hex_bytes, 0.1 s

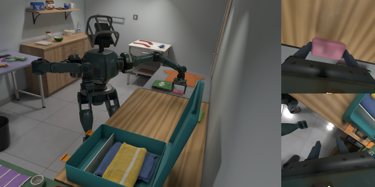R -270 643 1141, 7 99 -10, 44 -11 -89, 50. L 414 781 1670, 1 100 0, -95 1 31, 99. Base. Camera 1646, 4 45 89, 100 -9 0

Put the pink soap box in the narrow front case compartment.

8008008008008008008B08C785377F7F17F088A233800800800
